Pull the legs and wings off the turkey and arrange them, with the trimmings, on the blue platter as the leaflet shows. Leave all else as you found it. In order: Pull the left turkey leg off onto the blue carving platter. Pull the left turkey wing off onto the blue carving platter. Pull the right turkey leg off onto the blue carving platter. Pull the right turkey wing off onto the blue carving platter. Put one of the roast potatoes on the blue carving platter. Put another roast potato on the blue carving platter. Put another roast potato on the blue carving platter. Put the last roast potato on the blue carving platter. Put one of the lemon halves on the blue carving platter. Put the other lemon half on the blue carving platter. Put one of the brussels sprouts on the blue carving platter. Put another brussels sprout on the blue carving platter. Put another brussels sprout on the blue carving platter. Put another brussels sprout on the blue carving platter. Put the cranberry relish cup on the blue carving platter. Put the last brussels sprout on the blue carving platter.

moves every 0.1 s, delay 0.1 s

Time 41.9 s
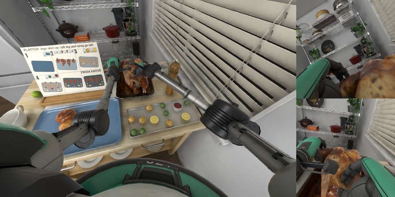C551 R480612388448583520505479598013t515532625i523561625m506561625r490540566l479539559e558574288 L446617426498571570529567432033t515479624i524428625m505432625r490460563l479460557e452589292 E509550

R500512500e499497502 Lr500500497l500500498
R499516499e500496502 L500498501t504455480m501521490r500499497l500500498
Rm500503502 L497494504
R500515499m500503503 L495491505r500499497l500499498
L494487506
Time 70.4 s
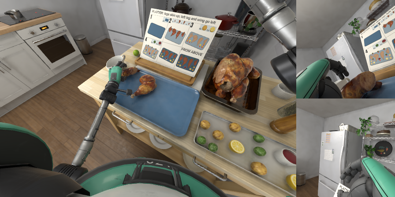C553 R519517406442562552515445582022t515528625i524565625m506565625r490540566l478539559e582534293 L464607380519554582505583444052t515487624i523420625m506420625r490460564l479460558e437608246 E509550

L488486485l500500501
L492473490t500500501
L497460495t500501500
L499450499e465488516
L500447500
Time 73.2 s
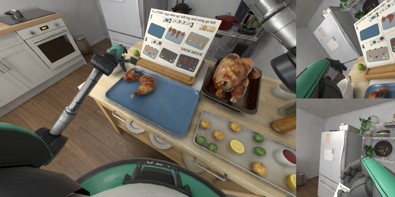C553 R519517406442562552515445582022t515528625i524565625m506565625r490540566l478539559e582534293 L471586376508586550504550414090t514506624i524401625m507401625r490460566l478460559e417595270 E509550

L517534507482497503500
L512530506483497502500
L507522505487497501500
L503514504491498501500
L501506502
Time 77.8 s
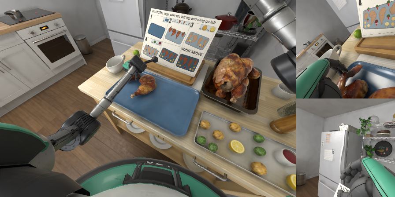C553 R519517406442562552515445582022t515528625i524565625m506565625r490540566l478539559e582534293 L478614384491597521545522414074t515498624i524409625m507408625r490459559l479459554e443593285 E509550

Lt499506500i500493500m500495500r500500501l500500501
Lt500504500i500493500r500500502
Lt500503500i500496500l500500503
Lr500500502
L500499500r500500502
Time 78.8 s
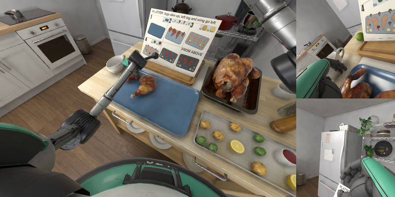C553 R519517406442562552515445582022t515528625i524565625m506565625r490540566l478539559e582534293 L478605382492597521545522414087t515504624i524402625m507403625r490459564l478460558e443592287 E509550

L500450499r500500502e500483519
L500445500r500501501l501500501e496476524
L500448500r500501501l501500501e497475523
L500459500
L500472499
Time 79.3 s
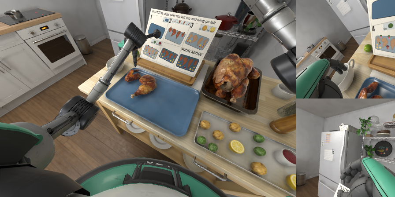C553 R519517406442562552515445582022t515528625i524565625m506565625r490540566l478539559e582534293 L479582382492597521545523414087t515504624i524402625m507403625r491460566l479460559e443584295 E509550

L500486499
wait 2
L500500500
hold
B500499494
B500497484
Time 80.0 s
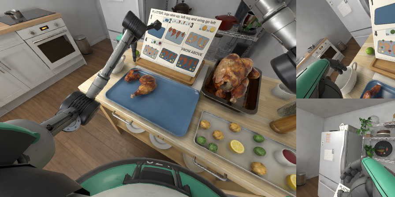C553 R519517406442562552515445582022t515528625i524565625m506565625r490540566l478539559e582534293 L478577382492597521545522414087t515504624i524402625m507403625r491460566l479460559e444581298 E509550

B500494472
B500492461
B500490450
B499488440
B499486432
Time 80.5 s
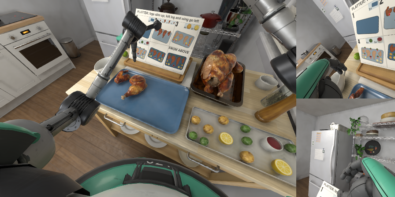C553 R519517406442563552515445582022t515528625i524565625m506565625r490540566l478539559e582534292 L478577382492597521545522414087t515504624i524402625m507403625r491460566l479460559e444581297 E509550

B499486426
B499485421
B499484418
B499483418
B499484419
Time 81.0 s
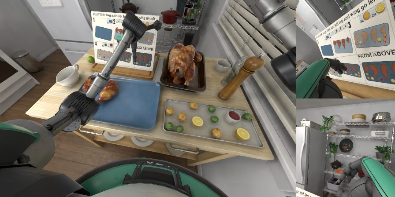C553 R519517406442563552515445582022t515528625i524565625m506565625r490540566l478539559e582534292 L479577382492597521545522414087t515504624i524402625m507403625r491460566l479460559e444581297 E509550

B499484421
B499485425
B499486432
B499489441
B500490450
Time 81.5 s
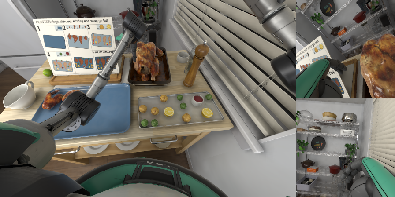C553 R519517406442562552515445582022t515528625i524565625m506565625r490540566l478539559e582534293 L478577382491597521545522414087t515504624i524402625m507403625r491460566l479460559e443581298 E509550

B500492460
B500494472
B500497484
hold
hold
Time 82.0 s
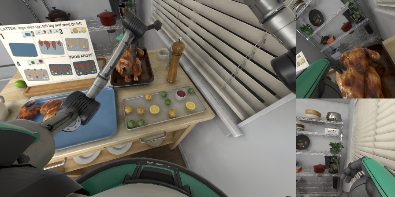C553 R519517406442562552515445582022t515528625i524565625m506565625r490540566l478539559e582534293 L478577382491597521545522414087t515504624i524402625m507403625r491460566l479460559e443581298 E509550

hold
hold
hold
R501498499499497498500t500498500i500502500m500502500 L501499500499503499500t500498500i500504500m500502500
R499496499499494496500t500492500i500508500m500507500 L499498500498507499500t500492500i500510500m500508500
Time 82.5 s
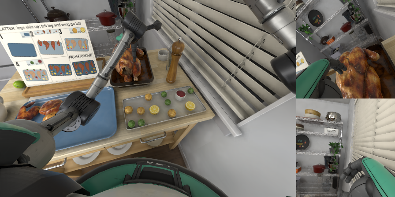C553 R519517406442562552515445582022t515528625i524565625m506565625r490540566l478539559e582534293 L478577382492597521545522414087t515504624i524402625m507403625r491460566l479460559e444581298 E509550

R497496498499490492500t500489500i500511500m500511500 L498497501496511498500t500488500i500514500m500512500
R495499496498487490500 L497497502494515497500t500489500i500514500m500512500
R493504492498485489500m500505500 L497498503493517497500t500489500i500513500m500512500
R491510489499484489500 L496499503493517497500t500489500i500513500m500512500
R489517487500484488500 L496500504493517498500t500490500i500512500m500512500
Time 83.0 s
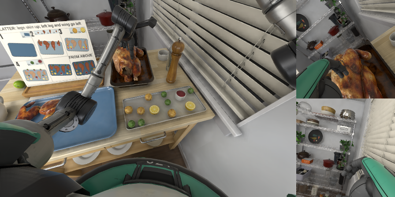C553 R518517404443572540492447584043t515518625i524576626m506576625r490540566l478539559e579530294 L478576383499599514527514405058t515491625i524419625m507417625r491460566l479460559e441580298 E509550

R488522485500484488500 L496500505493517498500t500490500i500511500m500512500
R485527483501485488500 L495501505493518499500t500490500i500511500m500512500
R484532481502485488500 L495502505493518499500t500490500i500504500m500511500
R483537479502484488500 L496503505493517499500t500489500i500504500m500505500
R483539478502484489500e504515499 L496504505493517500500t501496499i499502500m500502499
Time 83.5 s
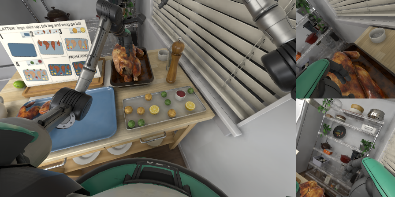C553 R511530395450583526458451577044t515517625i524576626m506576625r490540566l478539559e577535294 L476577384503600500495501400025t515475625i524436625m507435625r491460566l479460559e438577300 E509550

R481542478503484489500 L496503505493517500500t502483494i498511497m499509496r500500498l500500498
R481544477504485489500 L496504505493517501500t500498500i500502500m500501500r499500500l500501500
R480546477504485489500 L497504505493517501500t501489497i500504498m500505498r500500499l500500499
R481547477505484490500 L497504504494517502500t499507503i501496502m500496502r500500501l500500501
R481547477505484490500 L498504503494517502500t499500500i500500501m500501500
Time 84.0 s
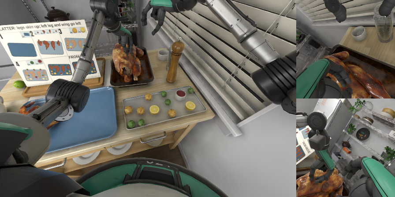C553 R501555382463591519428459556044t515517625i524576626m506576625r490540566l478539559e579547293 L474579387499599485462486408005t516462622i523442624m506442624r490460565l479461559e438569305 E509550

R481547478506484490500 L499504502494516503500t500492497i499504499m499504499r500499498l500500499
R481546479507484490500e496516497 L500503501495512502500t500503501i500499500m500498501r500500501l500500501
R482545481507485491500 L500502500497508501500
R484542483507485492500
R485540484508484492500
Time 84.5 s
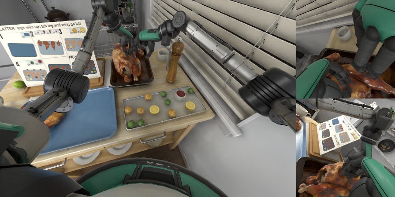C553 R492577373472594521411467531044t515517625i524576626m506576625r490540566l478539559e577555292 L473581387492597478444478420009t515464623i523441625m506440625r490460566l479461559e439563307 E509550

R486536487509484492500 L500499500
R488533490509485493500
R491528493509485494500
R493523495509486494500
R495515498507489496500
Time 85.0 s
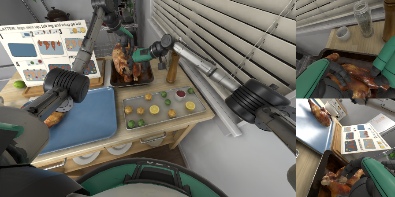C553 R486596367478593530403478497044t515517625i524576626m506576625r490540566l478539559e571562291 L473581387492597478444478420014t515468624i523439625m506438625r490460566l479461560e439563307 E509550

R497509500505493497500
hold
hold
R500499499500499500500
hold
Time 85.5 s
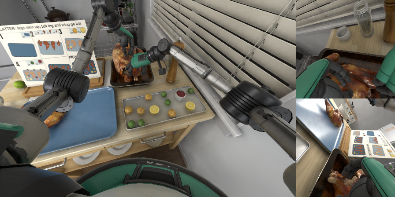C553 R485600367479592533402482487044t515517625i524576626m506576625r490540566l478539559e569563291 L473581387492597478444478420014t515468624i523439625m506438625r490460566l479461560e439563307 E509550

R500500500
hold
R500501501 L500501499
R497507503 L500506497
R494513506t500505500i500497500m500497500 L500511494
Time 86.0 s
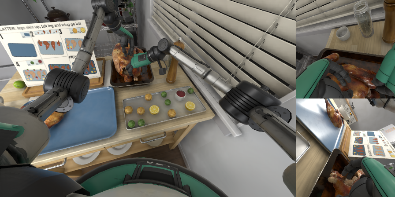C553 R484601367478592533403482486044t515517625i524576626m506576625r490540566l478539559e568563291 L473582387492597478444478420014t515468624i523439625m506438625r490460566l479461560e439564307 E509550

R493516507t500507500i500494500m500495500 L499513495
R494516507t500507500 L499511496
R495515506t500506500i500494500m500495500 L500509498
R496513505t500501499i500494500m500495500 L500508499
R497508503i500494500m500495500 L500508500
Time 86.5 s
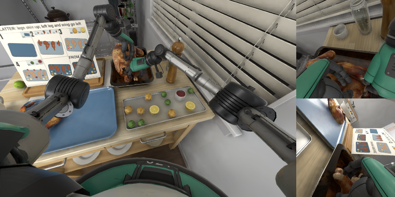C553 R482608370478592533403482486032t516522625i524569626m506570625r490540566l478539559e561564291 L473587385492597478444478420014t515468624i523439625m506438625r490460566l479461560e438568305 E509550

Ri500494500m500495500 L499508500
Rt499499500i500494500m500495500 L499507499
Ri500494500m500495500
Ri499494500m500495500 L498505500499500501500m500496503
Ri499494500m500498500
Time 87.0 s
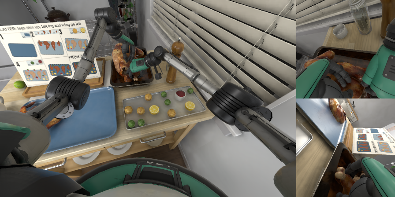C553 R481610371478592533403482486025t515522624i524560626m506563625r490540566l478539559e559564291 L474589386492598479444478420012t515468624i523439625m506442623r490460566l479461560e438569305 E509550

R500500501i500494500m500501500 Lm500494504
Ri500494500
Rt500509499i499495498m500495498 Lm501493504
Rt502527492i497487493m499486494r500500498l501500498 L497509500m501492505
Rt504542483i495480489m499479490r500500497 L498516500
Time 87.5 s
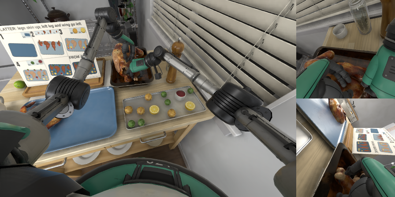C553 R481610371478592533403482487020t515523624i524554626m506562625r490540566l478539559e559564292 L474588386492597479444478420012t515468624i523439625m506442623r490460566l479461560e438569305 E509550

R500497501t504544479i495480490m499479489l501501497 L498519499m500491505
R500492502t502539481m499478488r500500497l501500497 Lm500488507
R500487503t500535482m498478488r500500497 L495516498m500485508
R500482503l500500498e507492503 Lm501483509
R500478503t502536481i495483492m500480489r500500497l500500498e507491503 Lm501481510
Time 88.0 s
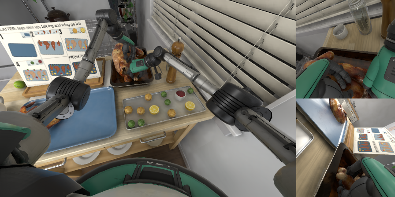C553 R481610370479592533403482487001t520536621i523547622m506557624r490541560l479539555e559564291 L474590386492598481443480420010t515468624i523439625m506446621r490460566l479461560e438570305 E509550

R500485503t502533482i495482491m498481489r500501497l500500498e504493502 Lm501479510
R497489503500500500500i493477488m499489494l500501498e502495502 Lm501478511
R498491502t502523488i494480491m499492496l500501498e503495502 Lm501477510
R499493502t503523488i495483491m499493498r499501499 Lm501476511
R499496502t503525487i494482490m499493497l500501499 Lm501475510
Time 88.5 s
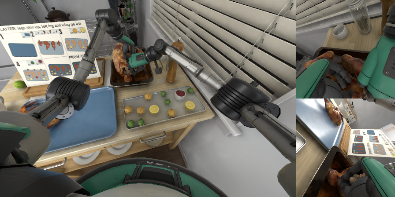C553 R481601371478591534403482487000t516544619i523548625m505543618r490542557l478540552e562561293 L474589386492598481444480420011t515468624i523439625m506445621r490460566l479461560e438570305 E509550

Rt503522490i494482491m499494498r500501499 Lm501475510
Rt502519492i495484493m499497499r500501499l500501499 L495516499497500500500m501474510
Rt502518492i494485493l500501499 Lm501473510
Rt502519491i494484492 Lm502473510
R501501500t502521490m499496498 L496512500t500504500i500496500m501467509
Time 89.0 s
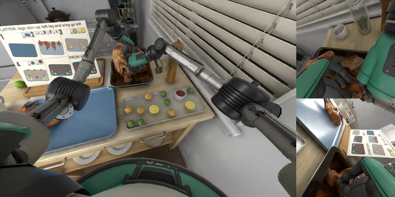C553 R481601371478591534403482487000t517543621i525548625m506542620r490543556l478542551e562561293 L474589386491598481443480420011t515468624i523439625m506444622r490460566l479461560e437570305 E509550

R505502494t502522489i493484492m499496497 L496504500m502466508
R510502490t502521489 L497493501i500496500m501465508
R513501488t501514494i495488494m500497499r500501499 L499479502m501467507
R514500486t502516493i495486494 L500474502
R513499484t502520490i494484492m499494497r500501500 L502473501m499514497
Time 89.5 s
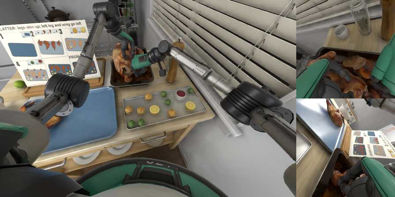C553 R486601365478592534403482487000t517544621i524548625m506542621r490544555l478542550e572564289 L474582385491597479444478421035t515472624i523435625m507408630r490460566l479461560e439565306 E509550

R513498483t502525486i493482491m498493495r500500501 L501482499m499524496
R513500483t503529483i493479489m498491494 L501491498m499523495
R510504486t504532480i492478487m498490492 Lm500512497
R506508492t505533479i491478487m498489492 L500500500
R503509497t502518491i495489495m499494496
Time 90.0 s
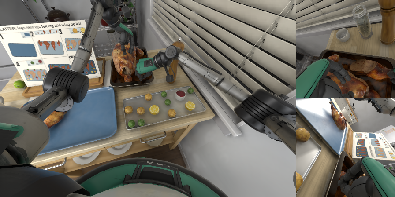C553 R492602358478591534403482487000t516545621i524547625m505541620r490544556l478542550e580566286 L474577385491597479444478421023t515472624i523435625m506433626r490460566l479461560e439563308 E509550

Rt500499500i500501500m500500501
Rt500498500i501500500m500501500
Rt500498500i503498499m500502500
Rt500498500i501500500m501503500
R500500500t499497500i500501500m501504501
Rt499487502i500511500m502518503r500498503l501498503
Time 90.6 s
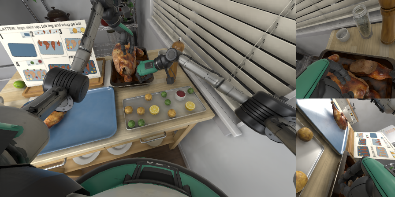C553 R492604358478592534403482487000t517543621i524551626m505542620r490544556l478542550e581567285 L474577385491597478444477421022t515472624i523435625m506434625r490460566l479461560e439563308 E509550

Rt498480503i500516500m502526504r500499503l500499503
Rt497475503i500518500m502529503r500498506l501498506
Rt499483502i500515500m500526501r500499503l500499503
Rt500492501m498515501r500497504l501498503
Rt500499500m498503501r500499505l501499503
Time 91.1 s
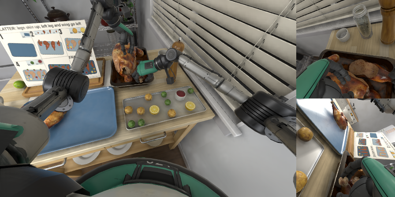C553 R492604358478592534403482487037t515519624i524570626m508574624r490541561l478540556e581567285 L474577385491597478444477421022t515472624i523435625m506434625r490460566l479461560e439563308 E509550

Rt500502500m499495501
Rr500500502
R500496499r500500501l500500501
R501490498m500498500
R502483497m500499500
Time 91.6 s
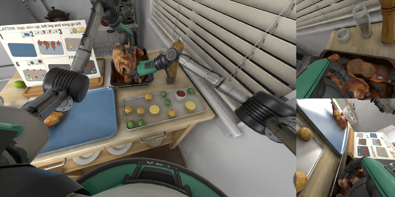C553 R492604358478592534403482487041t515519624i524574626m506575625r490540566l479539559e581567285 L474577385491597478444477421022t515472624i523435625m506434625r490460566l479461560e439563308 E509550

R502480496
R502475497e507488503
R502470497e506485504
R502470498e505486504
R500476498
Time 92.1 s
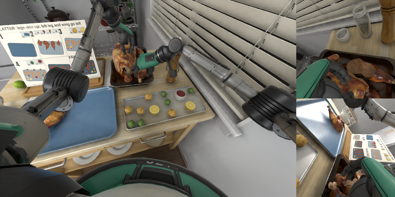C553 R493593356478592534403482487040t515519624i524574626m506574625r490540566l479539559e584562286 L474577385491597478444477421022t515472624i523435625m506434625r490460566l479461560e439563308 E509550

R500486499
R500493499
hold
hold
R500500500
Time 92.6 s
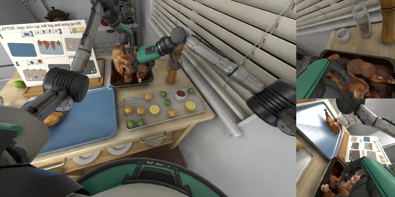C553 R493586356478592534403482487040t515519624i524574626m506574625r490540566l479539559e585559287 L474577385491597478444477421022t515472624i523435625m506434625r490460566l479461560e439563308 E509550

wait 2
B496504508
B490511523
B483518541
B476524555
B471528565
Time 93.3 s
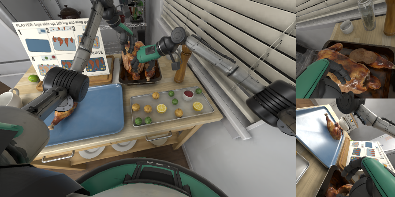C553 R493586356478592533403481487040t515519624i524574626m506574625r490540566l479539559e584559286 L474577385491597478444477421022t515472624i523435625m506434625r490460566l479461560e438563307 E509550

B469531570
B469530571
B470529567
B474525559
B480520546
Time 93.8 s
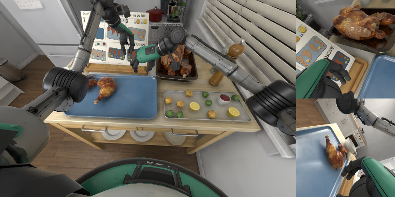C553 R494586356478592534403482487040t515519624i524574626m506574625r490540566l479539559e588559287 L474577385492597478444478421022t515472624i523435625m506434625r490460566l479461560e443563310 E509550

B488513530
hold
hold
hold
hold
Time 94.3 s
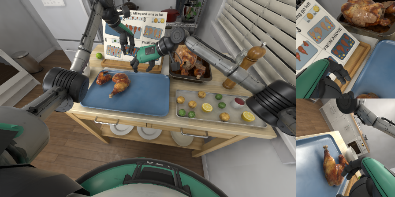C553 R493586356478592534403482487040t515519624i524574626m506574625r490540566l479539559e585559287 L474577385492597478444478421022t515472624i523435625m506434625r490460566l479461560e439563307 E509550

hold
hold
hold
hold
R502498501m500501500
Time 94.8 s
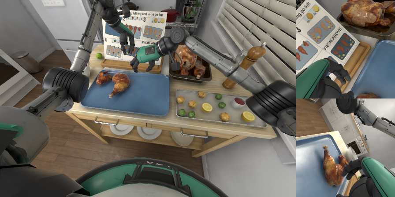C553 R494586356478592534403482487040t515519624i524574626m506574625r490540566l479539559e585559288 L474577385492597479444478421022t515472624i523435625m506434625r490460566l479461560e439563308 E509550

R503489500500503501500t500494500i499506499m500506500
R506478500500506503500t500488500i499512499m500512500
R518469502499510505500t500488500i500512500m500512500
R532466505499513506500i500508500
R545471508499513506500m500503500
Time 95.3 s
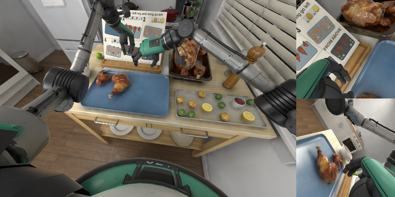C553 R499576357477591535403477497062t515508624i524586625m506586625r490540566l479539559e589558286 L474577385492597478443478421022t515472624i523435625m506434625r490460566l479461560e439563308 E509550

R552481510500513506500
R555490511500512506500e531499478
R555496511500511505500
R555501511500510504500
R555505511500509504500
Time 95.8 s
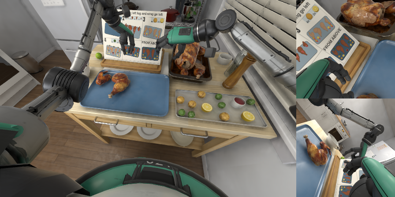C553 R525569362477589540407467518066t515506624i524587625m506587625r490540566l479539559e604556276 L474577385491597478444477421022t515472624i523435625m506434625r490460566l479461560e439563308 E509550

R555509511500509504500
R555512512501509504500
R554514512501509504500e513504481
R553517512501510504500e511504483
R551520513501510504500e507506485
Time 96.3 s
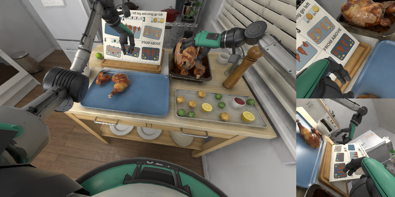C553 R554574369477586545414460532066t515506624i524587625m506587625r490540566l479539559e612559266 L474577385491597478444478421022t515472624i523435625m506434625r490460566l479461560e439563308 E509550

R549525513502510504500e504510488
R547528514502510504500e501511490
R543534514502511505500
R536538515502512505500
R528542513503512505500
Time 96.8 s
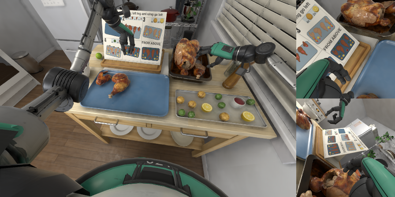C553 R578589376478583552425452546066t515506624i524587625m506587625r490540566l479539559e614564260 L474577385491597479444477421022t515472624i523435625m506434625r490460566l479461560e439563308 E509550

R516536510503511503500
R506527507502508502500
R501513504501504501500
hold
hold
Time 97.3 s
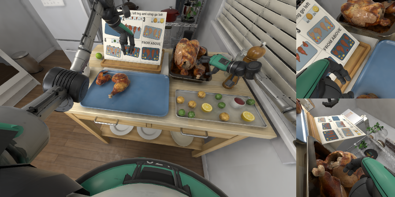C553 R585603380482580557435447554066t515506624i524587625m506587625r490540566l479539559e610572259 L474577385491597478444477421022t515472624i523435625m506434625r490460566l479461560e439563308 E509550

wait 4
R499499500
hold
hold
hold
R498506502
R496513505500499499500
R495517506
